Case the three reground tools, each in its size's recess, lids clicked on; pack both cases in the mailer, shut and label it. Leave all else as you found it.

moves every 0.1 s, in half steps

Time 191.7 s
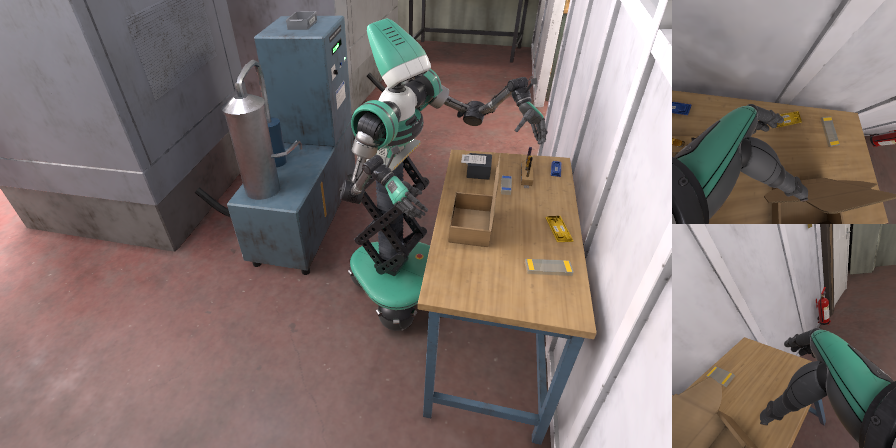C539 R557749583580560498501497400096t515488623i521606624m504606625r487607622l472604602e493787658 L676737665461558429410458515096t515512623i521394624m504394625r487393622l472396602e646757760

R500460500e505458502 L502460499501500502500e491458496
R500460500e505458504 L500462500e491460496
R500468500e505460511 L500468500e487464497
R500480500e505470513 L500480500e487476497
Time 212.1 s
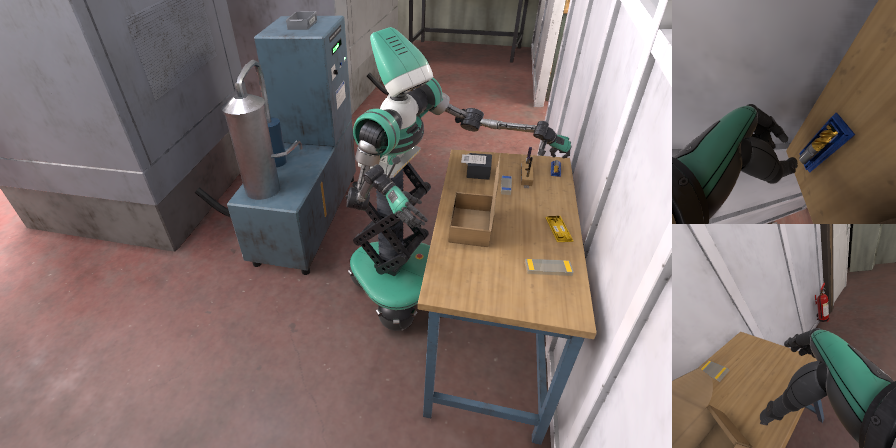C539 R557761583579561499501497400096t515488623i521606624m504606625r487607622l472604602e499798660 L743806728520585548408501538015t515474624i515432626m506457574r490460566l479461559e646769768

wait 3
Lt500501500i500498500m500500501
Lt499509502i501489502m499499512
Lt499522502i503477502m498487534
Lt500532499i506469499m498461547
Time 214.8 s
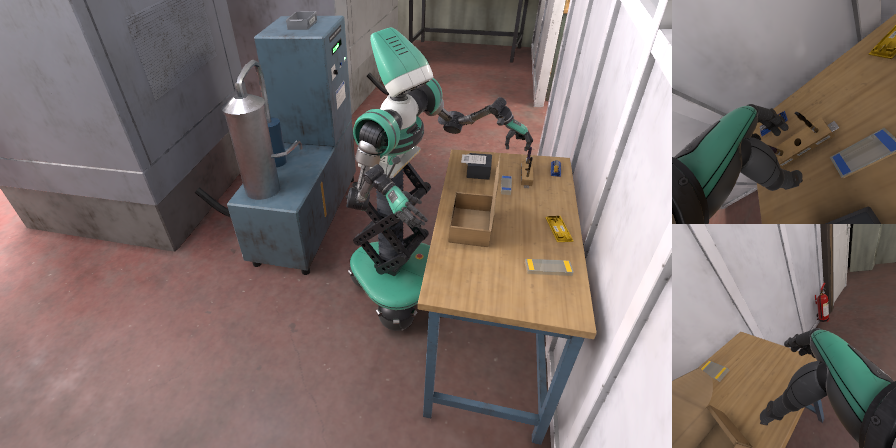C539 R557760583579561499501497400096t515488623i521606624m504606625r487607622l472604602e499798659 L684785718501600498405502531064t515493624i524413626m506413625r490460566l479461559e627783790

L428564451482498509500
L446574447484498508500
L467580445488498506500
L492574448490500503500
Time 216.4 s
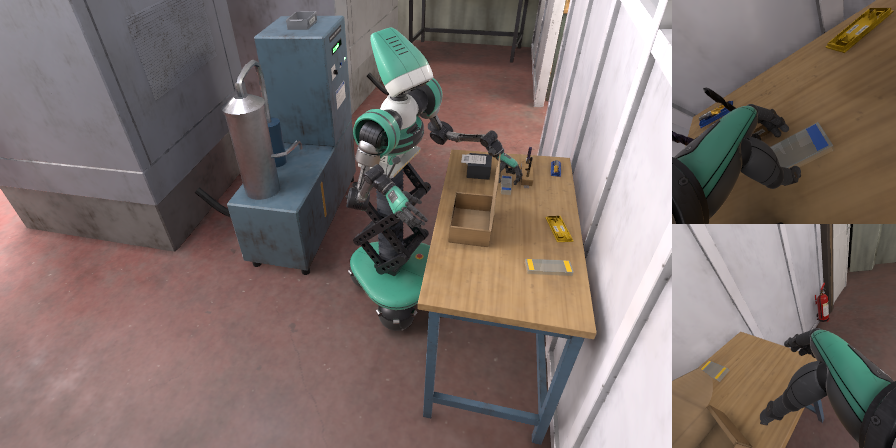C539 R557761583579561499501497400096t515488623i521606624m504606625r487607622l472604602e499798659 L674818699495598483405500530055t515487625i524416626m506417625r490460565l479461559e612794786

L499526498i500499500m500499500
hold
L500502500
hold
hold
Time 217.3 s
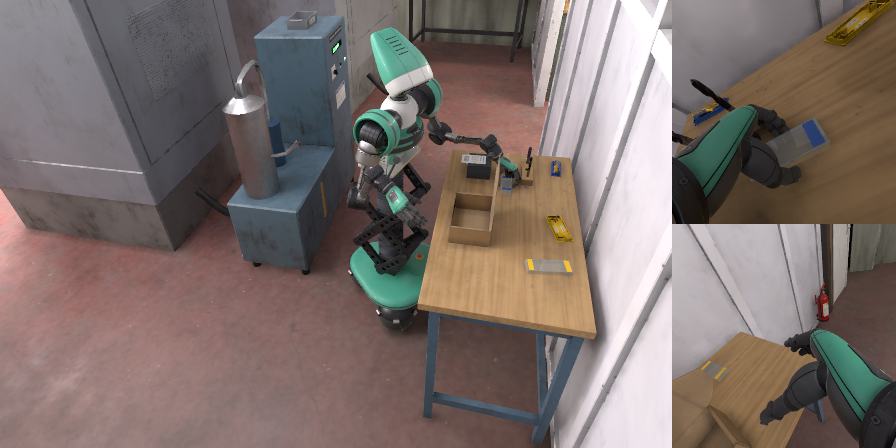C539 R557761583579561499501497400096t515488623i521606624m504606625r487607622l472604602e499798659 L674821699495598483405500530050t515486625i524421626m506421625r490460566l479461560e611794786

Lt500496500i500505500m500505500
Lt500496500i500505500m500505500
Lt500496500i500506500m500505500
Lt500500499i500506500m500505500
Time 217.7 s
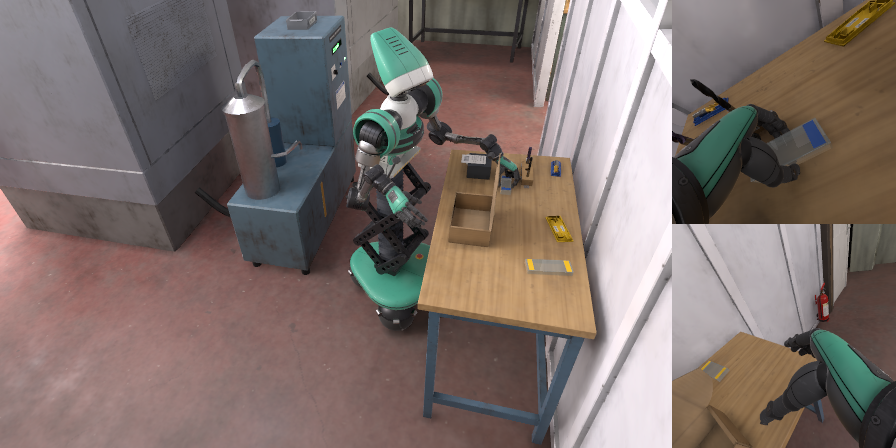C539 R557761583579561499501497400096t515488623i521606624m504606625r487607622l472604602e499798659 L674821699495598483405500530042t515484625i524426626m506426626r490460566l479461560e611794786

Lt500494499i500503499m500503499r500500499l500500499
Lt501479496i499508498m500507497r500500497l500500498
Lt503465490i498513496m499512495l501500497
Lt504464489i498516496m499515495r500500497
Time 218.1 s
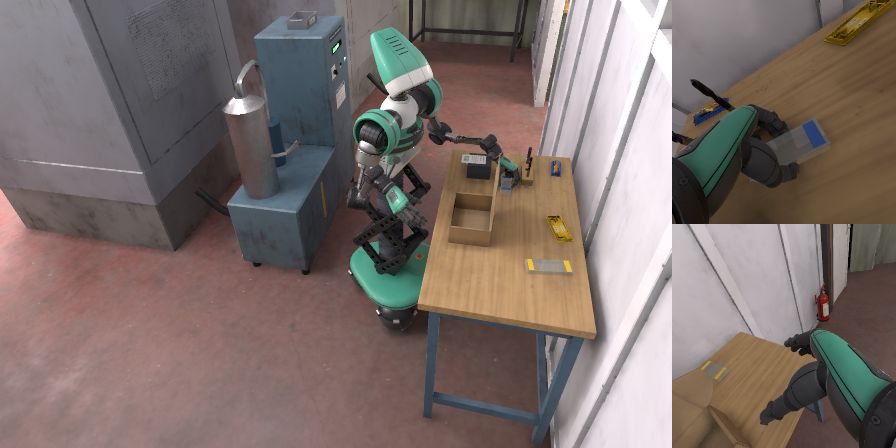C539 R557761583579561499501497400096t515488623i521606624m504606625r487607622l472604602e499798659 L674821699495598483405500530039t515481624i524427625m506427625r490460564l479461558e611794786

Lt504464489i498518495m499517494r500500497l501499497
Lt503465489i498519495r500500497
Lr500500497l501499498
Lr500500497l500500498
hold
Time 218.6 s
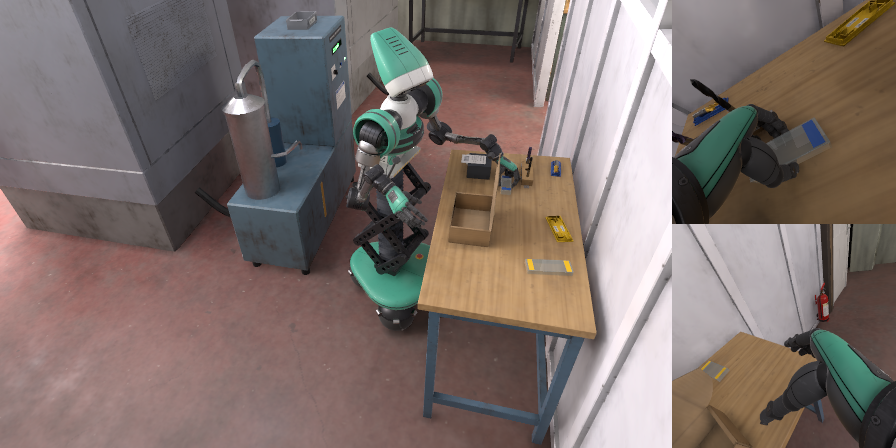C539 R557761583579561499501497400096t515488623i521606624m504606625r487607622l472604602e499798659 L674821699495598483405500530039t515481624i523427625m506427625r490460560l479460555e611794786

L498486501i499519495r500499497l500500498
L497464504
L492438511
L483420524r499499499l500499499e519486515
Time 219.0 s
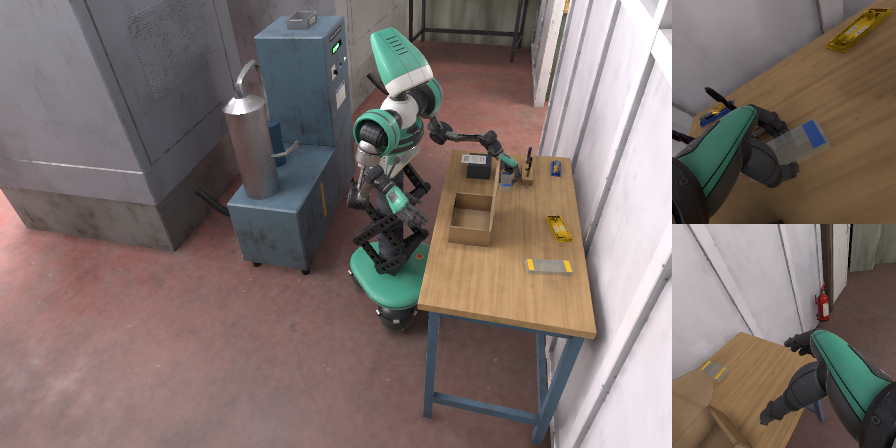C539 R557761583579561499501497400096t515488623i521606624m504606625r487607622l472604602e499798659 L674816699495598483405500530038t515481624i524427625m506427625r490459557l479460553e612793786

L484410535501502502500e522482520
L496406545
L516408548r500499499l500499499
L534412550
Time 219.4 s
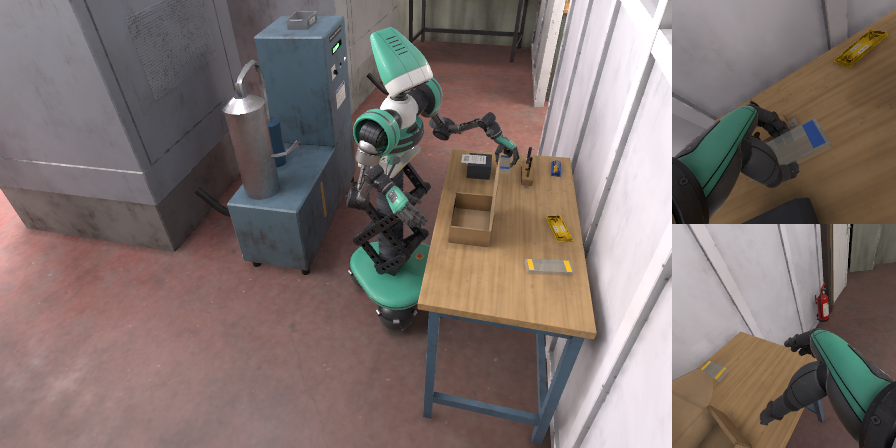C539 R557760583579561499501497400096t515488623i521606624m504606625r487607622l472604602e499798660 L673795708495598483405500531038t515481624i524427625m506427625r490458557l478459552e617789790

L552420550500502500500
L566430550
L576442549
L586452546500502500500
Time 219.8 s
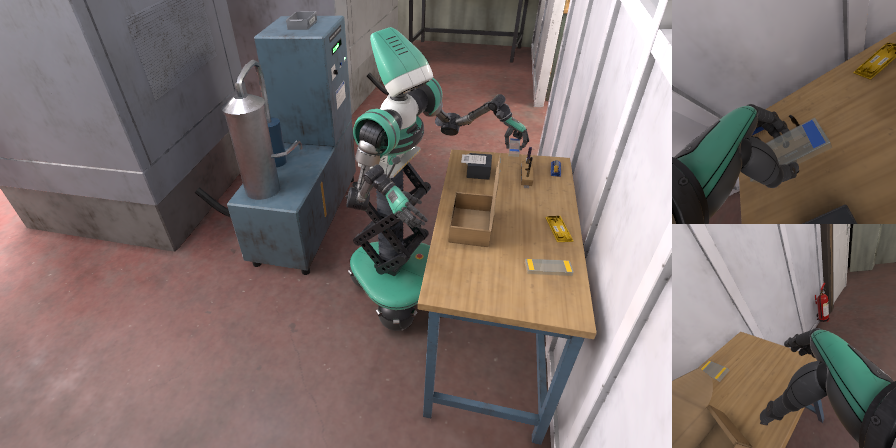C539 R557761583579561499501497400096t515488623i521606624m504606625r487607622l472604602e499798660 L686780719494598483405500532038t515481624i524427625m506427625r490458556l478458551e626784790

L593466542
L598480538500502500500
L602496533
L603510531
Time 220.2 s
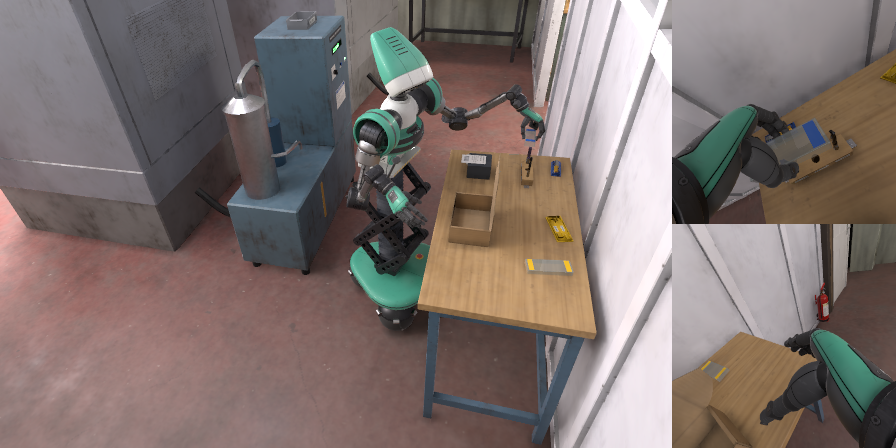C539 R557760583579561499501497400096t515488623i521606624m504606625r487607622l472604602e499798660 L706776727493598484406499534038t515481624i524427625m506427625r490458556l478458551e635776789

L600524525499502498500
L598538520
L594550513501502497500
L590562508
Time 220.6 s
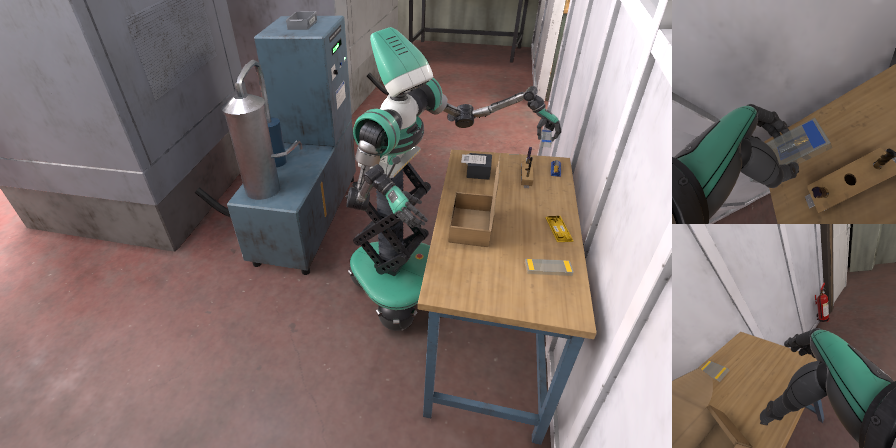C539 R557760583579561499501497400096t515488623i521606624m504606625r487607622l472604602e499798660 L727783731493598483406499535038t515481624i524427625m506427625r490458556l478458551e641771784

L582570503501502497500
L574576500
L563574497
L550564497501500497500
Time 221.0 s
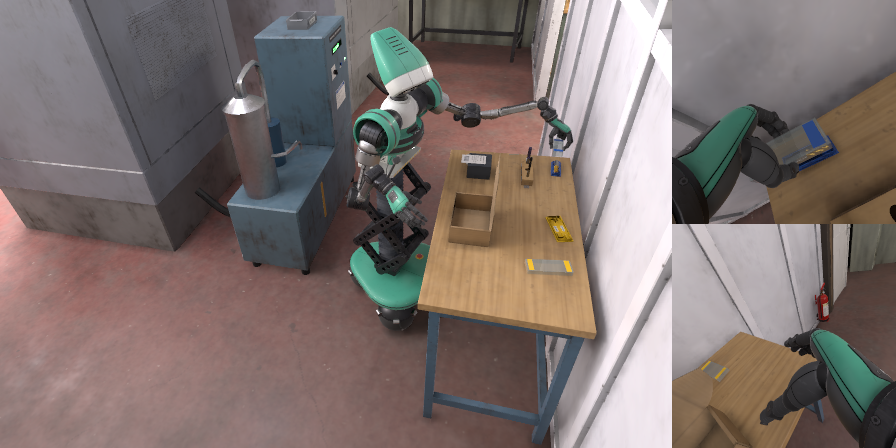C539 R557761583579561499501497400096t515488623i521606624m504606625r487607622l472604602e499798660 L741796732492598483407499537038t515481624i524427625m506427625r490458556l478458551e646766775

L532544497
L514520497501500497500
hold
hold
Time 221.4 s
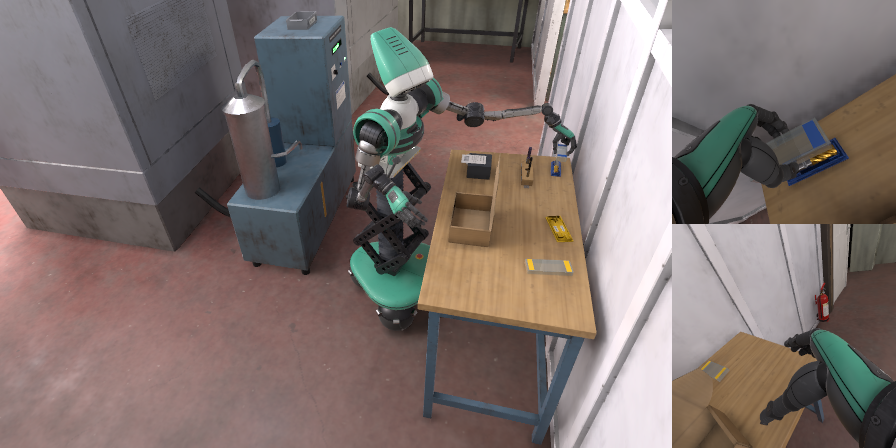C539 R557761583579561499501497400096t515488623i521606624m504606625r487607622l472604602e499798660 L747803731493598484407499537038t515481624i524427625m506427625r490458556l478458551e648764771

hold
hold
L500502500
hold
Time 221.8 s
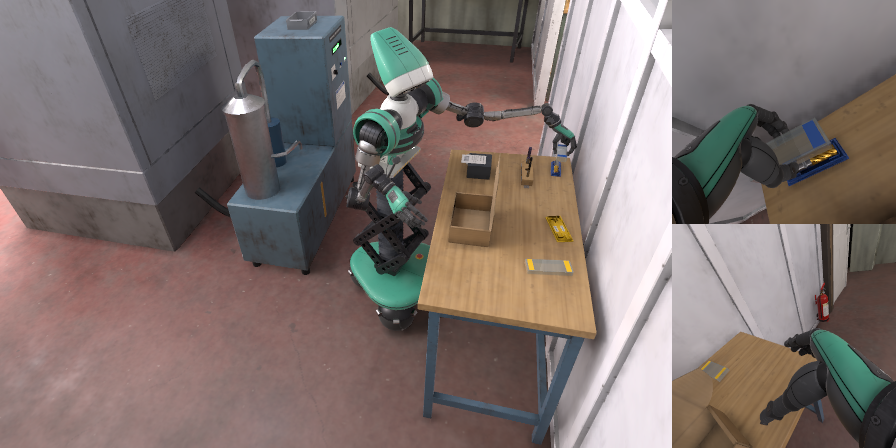C539 R557761583579561499501497400096t515488623i521606624m504606625r487607622l472604602e499798660 L747804731493598484407500537038t515481624i524427625m506427625r490458556l478458551e648764771

L500502500
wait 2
L500498500
L499502498
L491516491
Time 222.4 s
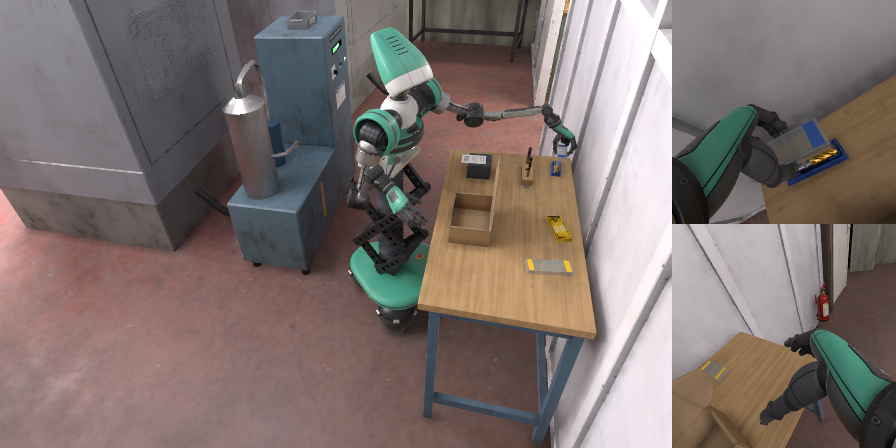C539 R557760583579561499501497400096t515488623i521606624m504606625r487607622l472604602e499798660 L747804731493598484407500537038t515481624i524427625m506427625r490458556l478458551e648764771

L481534485497500499500
L478544484
L482542487
L490534489499498498500
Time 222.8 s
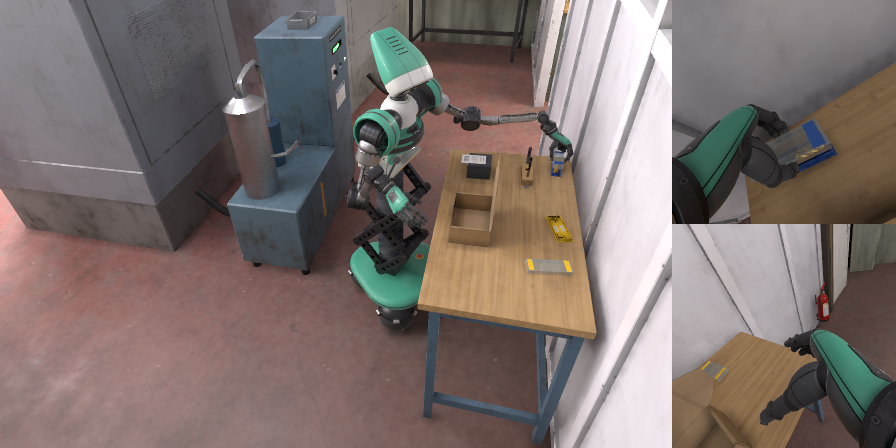C539 R557761583579561499501497400096t515488623i521606624m504606625r487607622l472604602e499798660 L744811729494598483407501537038t515481624i524427625m506427625r490458556l478458551e645770772

L495530496
L499524498
L500522500
L500518500
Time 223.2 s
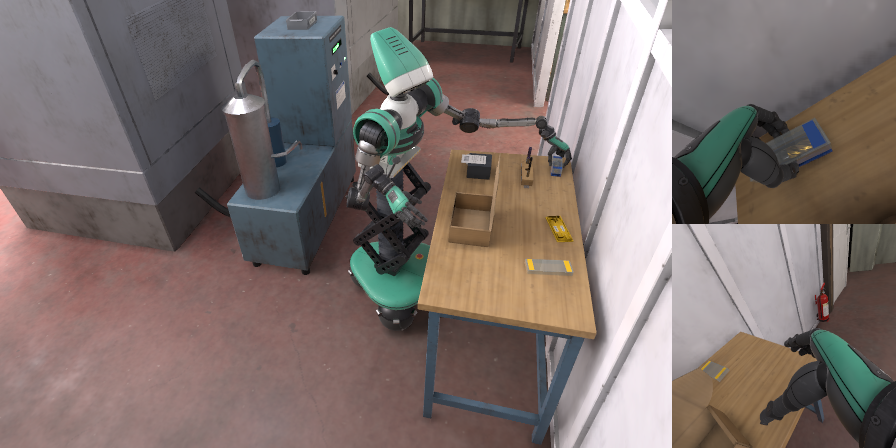C539 R557761583579561499501497400096t515488623i521606624m504606625r487607622l472604602e499798660 L743817727495598482407501536038t515481624i524427625m506427625r490458556l478458551e644772771

L499514503
L498508501
hold
L500500500
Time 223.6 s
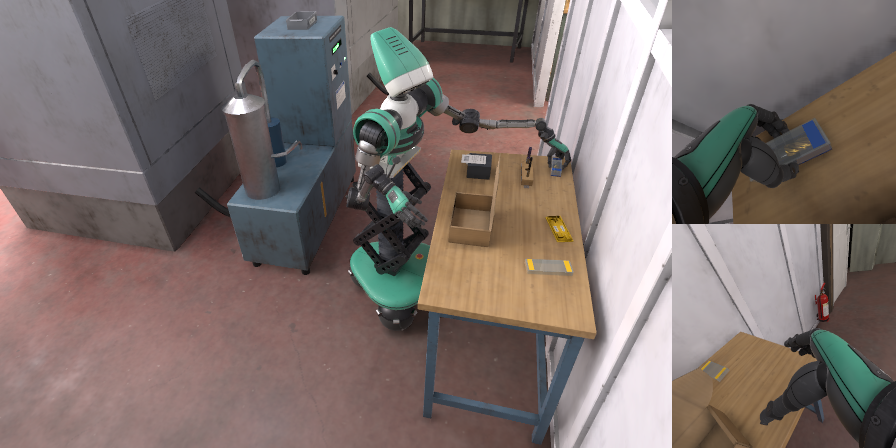C539 R557760583579561499501497400096t515488623i521606624m504606625r487607622l472604602e499798660 L743820728495598482407501536038t514481624i524427625m506427625r490458556l478458551e643772771

hold
hold
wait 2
L500506500t505465489m500517495r500499500
L500514500
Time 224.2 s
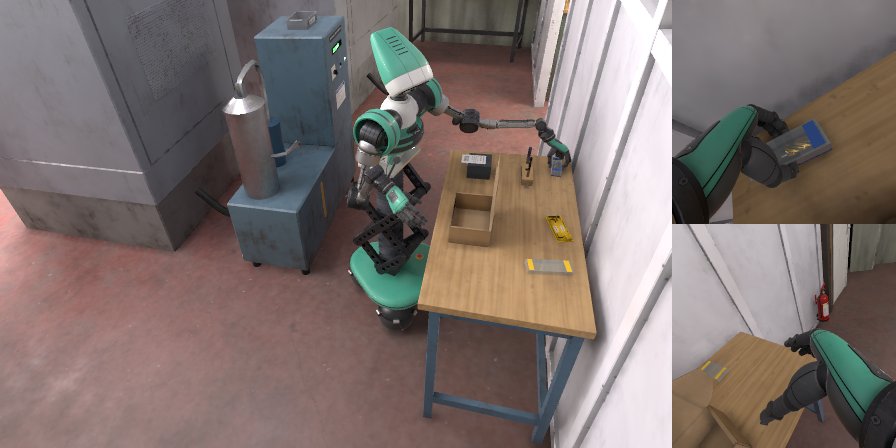C539 R557760583579561499501497400096t515488623i521606624m504606625r487607622l472604602e499798660 L743820728495598482407501536038t515481624i524427625m506427625r490458556l478458551e643772771

L500518500
L497524499
L497532499
L499536498
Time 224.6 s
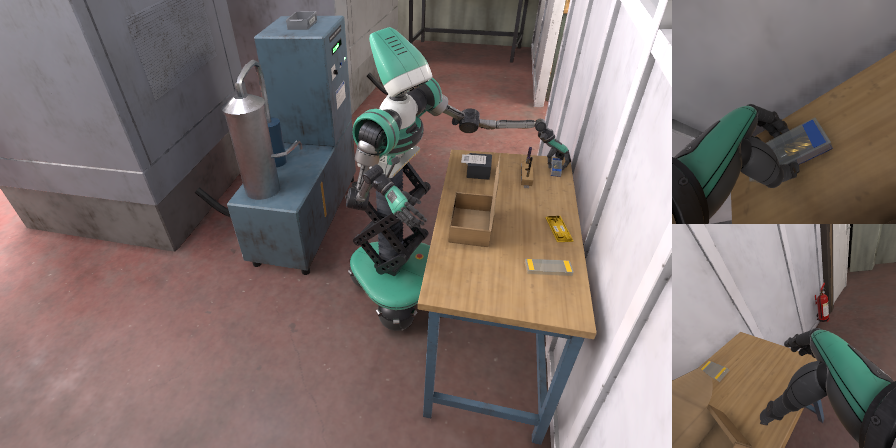C539 R556760583579561499501497400096t515488623i521606624m504606625r487607622l472604602e499798660 L743821728496598482407503536038t516481624i524428625m507428625r490457556l478458551e644772770

L497536499
hold
hold
L497520499
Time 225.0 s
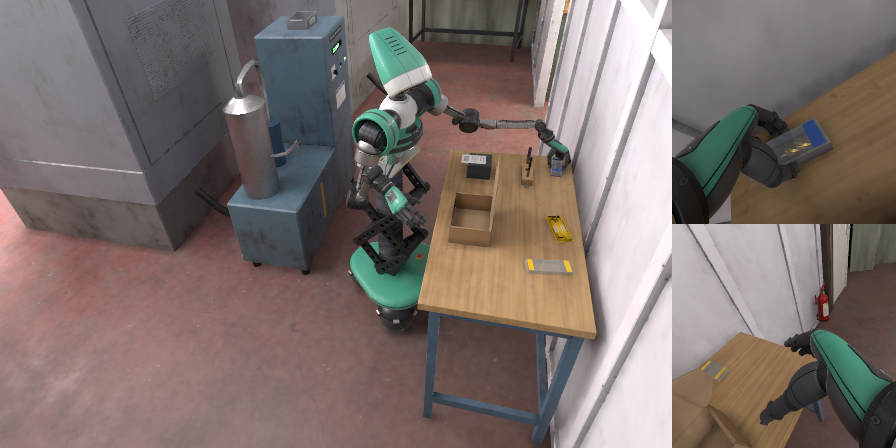C539 R556761583579561499501497400096t515488623i521606624m504606625r487607622l472604602e499798660 L743821728496598482407503536038t516481624i524428625m507428625r490457556l478458551e644771770

L497506499
L499492498
L500476500
L501464506
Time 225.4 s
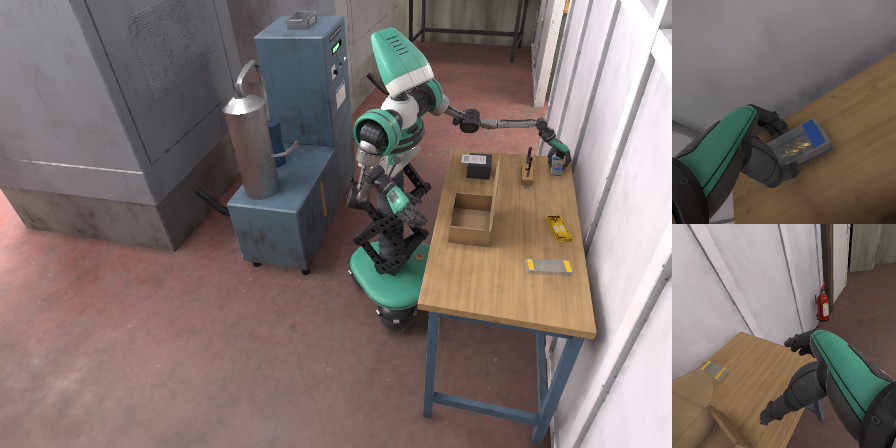C539 R557761583579561499501497400096t515488623i521606624m504606625r487607622l472604602e499798659 L743819728494598483407501536038t516481624i524428625m506428625r490457556l478458551e644772771

L504460512
L503476510
L502486504
hold
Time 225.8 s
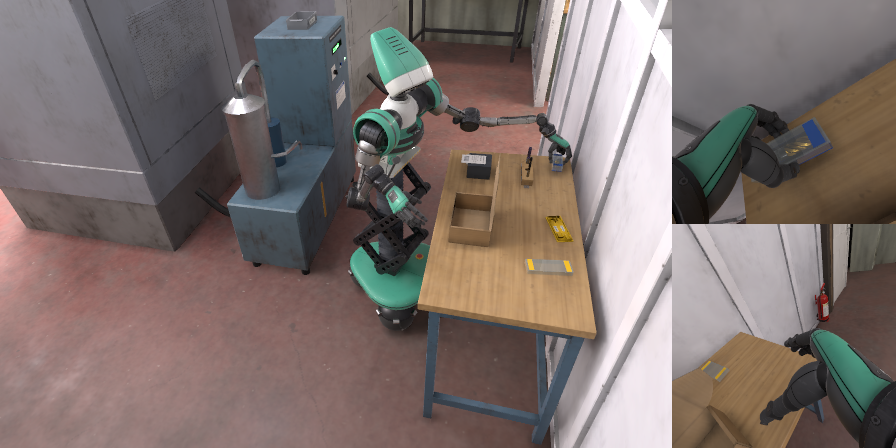C539 R557760583579561499501497400096t515488623i521606624m504606625r487607622l472604602e499798659 L744814729495598482407501536038t516481624i524428625m506428625r490457556l478458551e644771772

Lt503464488
hold
hold
L498496501
L498494501
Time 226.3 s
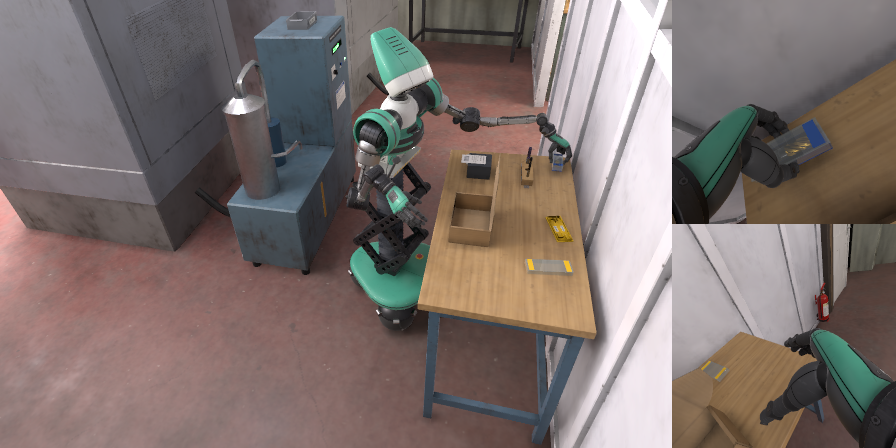C539 R557760583579561499501497400096t515488623i521606624m504606625r487607622l472604602e499798660 L744814729495598482407501536038t515481624i524428625m506427625r490457556l478458551e644771772

hold
hold
hold
L497510499
L497522499
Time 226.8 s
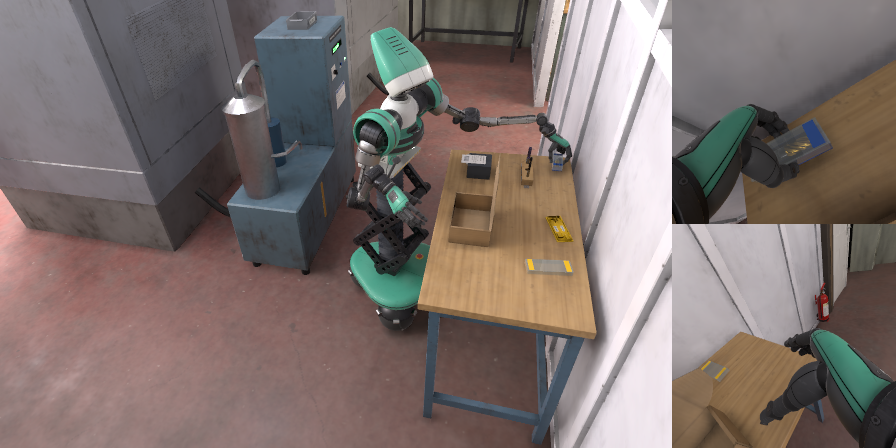C539 R557760583579561499501497400096t515488623i521606624m504606625r487607622l472604602e499798660 L744815729495598482407501536038t515481624i524428625m506427625r490457556l478458551e644771772

L498528501
L500522500
L500512500
hold
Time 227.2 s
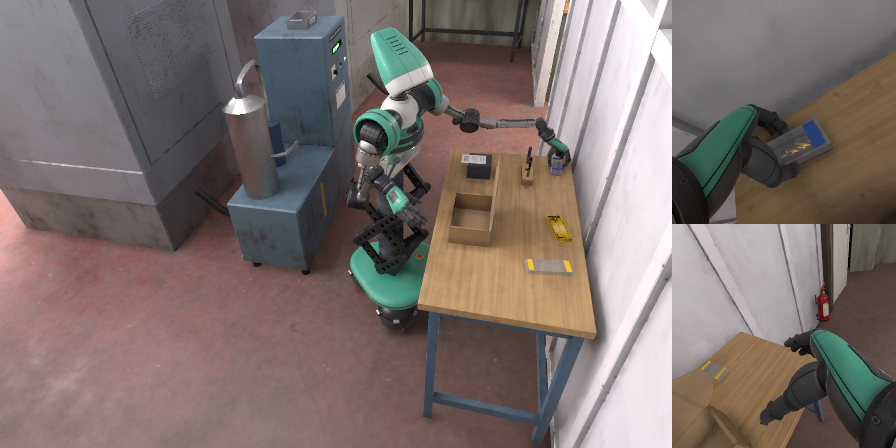C539 R557760583579561499501497400096t515488623i521606624m504606625r487607622l472604602e499798660 L744820729495598482407501536038t515481624i524428625m506427625r490457556l478458551e644772771

hold
L498500501t503472493i498514497m499513496
Lt501490499i499505500m500505499
Lt500501500i500499500m500499500
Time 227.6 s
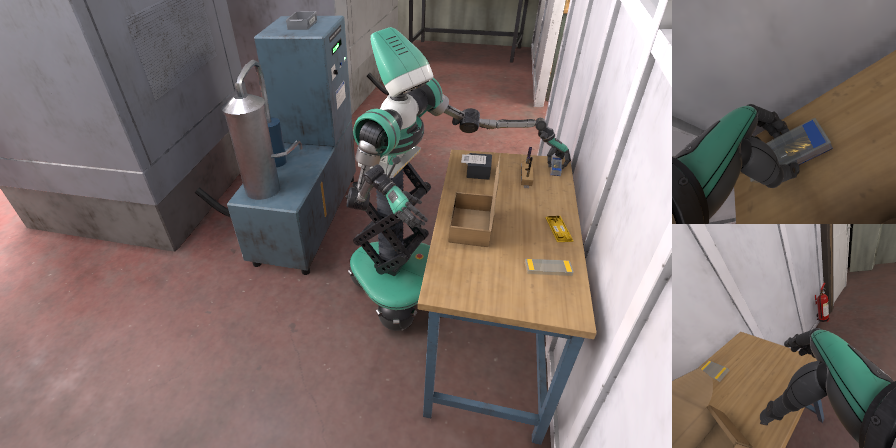C539 R557760583579561499501497400096t515488623i521606624m504606625r487607622l472604602e499798660 L743820729495598482407501536039t515482624i524427626m506427626r490457556l478458551e643772771

Lt500501500
Lt500501500i500498500m500498500
Lt500502500i500498500m500498500
Lt500505500i500494500m500495500r500501501l500501501
Lt500508500i500491500m500491500r500502504l500500503
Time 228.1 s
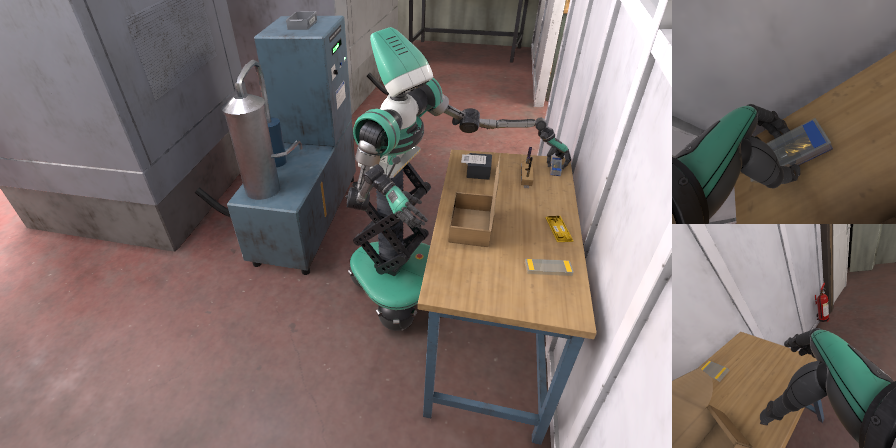C539 R557761583579561499501497400096t515488623i521606624m504606625r487607622l472604602e499798660 L743820729495598482407501536045t515485625i524424626m506424626r490457556l478458551e643772771

Lt500506500i500493500l500501503
Lt500503500r500501507l501502506
hold
Lt500499500r500500504l500500503
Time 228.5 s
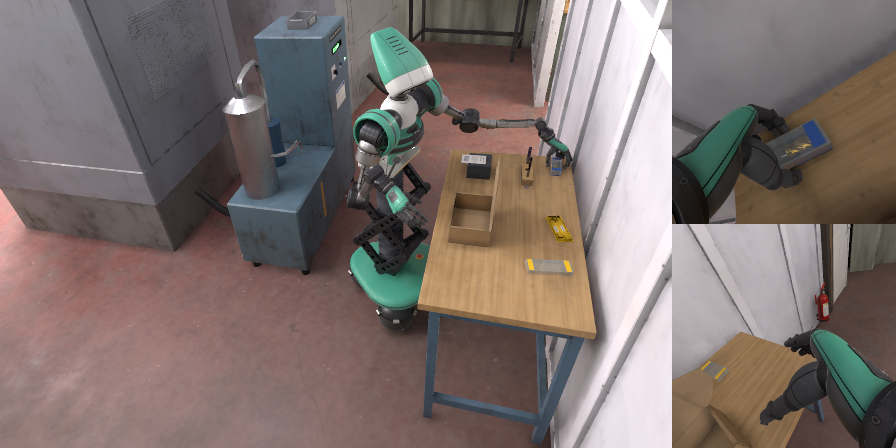C539 R557761583579561499501497400096t515488623i521606624m504606625r487607622l472604602e499798660 L743820729495598482407501536060t515491625i524417626m506416626r490459563l479461557e643772771

Lr500500502l500500502
Lr500500502
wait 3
L500498500
L500496500
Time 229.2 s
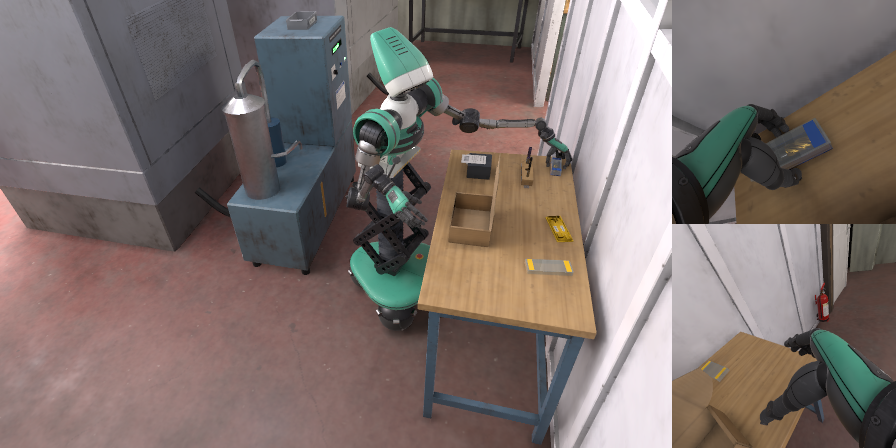C539 R557761583579561499501497400096t515488623i521606624m504606625r487607622l472604602e499798660 L743820729495598482407501536059t515490625i524416626m506416626r490459566l478461559e643772771

L500484500
L500470500
L500456500
L500450500
